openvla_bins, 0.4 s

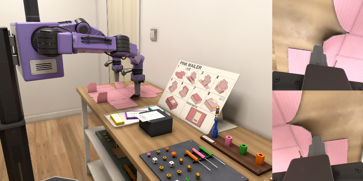R 8 15 1360, 1 96 27, 44 24 -86, 0. L -149 -81 1663, -2 94 33, 44 30 -84, 0. Base. Camera 474, 0 -95 -30

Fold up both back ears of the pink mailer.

129 156 133 132 128 129 0 126 153 141 124 129 125 0 128 128 128
